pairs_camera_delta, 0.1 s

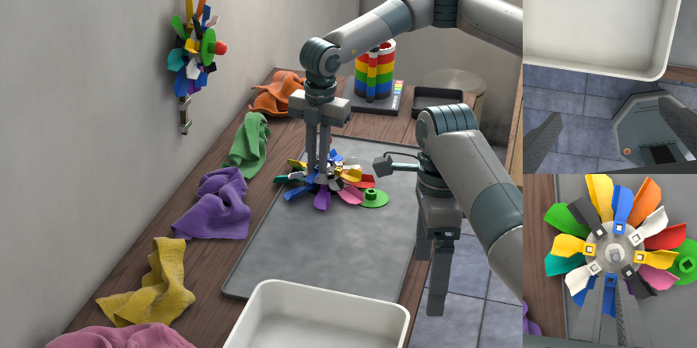R 124 -20 1941, 0 86 51, 89 23 -39, 15. L 258 162 1342, 0 86 51, 3 -51 86, 128. Camera 1048, 0 -86 -51

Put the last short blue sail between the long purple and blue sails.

R: position x=+0 y=+9 z=+5 rotation rx=+0.0 ry=+0.6 rz=+0.3 grip=-15 | L: position x=+0 y=+0 z=+0 rotation rx=+0.0 ry=+0.0 rz=+0.0
